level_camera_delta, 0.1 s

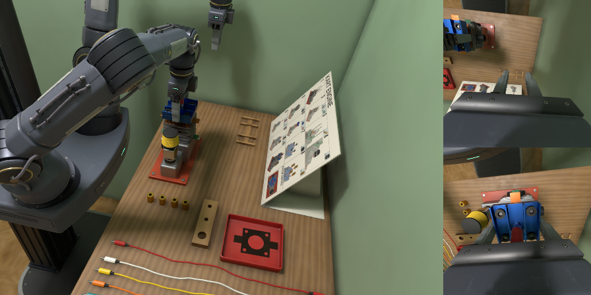R -63 616 829, 0 100 0, 19 0 98, 88. L 34 489 1026, 0 100 0, 19 0 98, 36. Base. Camera 1623, 7 68 73, 99 -10 0

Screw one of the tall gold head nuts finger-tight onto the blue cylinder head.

R500516500500500500490 L500500500 B500500500
